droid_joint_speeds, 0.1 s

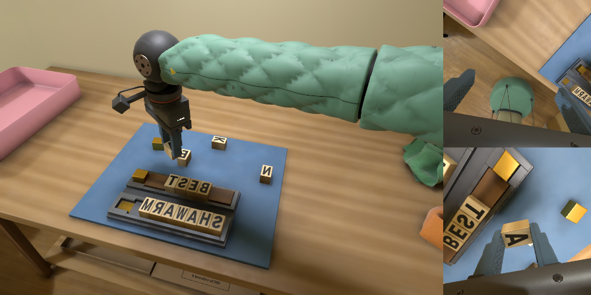R joints 50 41 -71 94 -120 83 -69, 763 -218 888, 0 0 -100, 87 49 0, 35. L joints 72 39 -78 105 -104 94 -115, 753 115 1126, 0 0 -100, 0 -100 0, 110. Torso joints 897. Camera 271 -253 1305, 74 -12 -66, -15 -99 1

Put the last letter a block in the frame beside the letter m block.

[-0.34, -0.06, 0.20, 0.45, -0.29, 0.24, 1.94, 0.78, 0.00, 0.00, 0.00, -0.01, 0.00, 0.00, 0.00, 0.00, 0.000]
